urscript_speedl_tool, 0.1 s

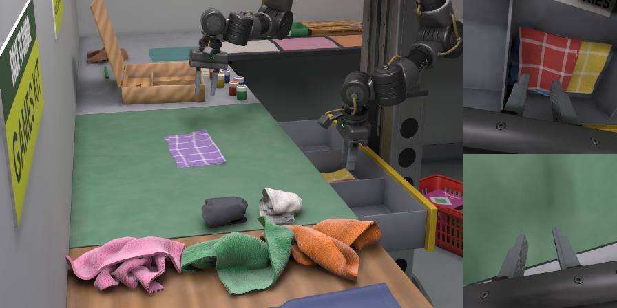R -87 556 2085, -14 99 -3, -97 -14 -17, 36. L 295 659 1734, -4 99 16, -17 -17 97, 30. Base. Camera 1437, 0 34 94, 100 1 0

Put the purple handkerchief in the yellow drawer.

speedl(in_tool([0.000, 0.000, 0.000, 0.00, 0.00, 0.00]), a=5) # right
rq_move(171) # right
speedl(in_tool([-0.004, 0.042, -0.032, 0.15, 0.05, 0.00]), a=5) # left
rq_move(176) # left
set_base([0.000, 0.000, 0.00])
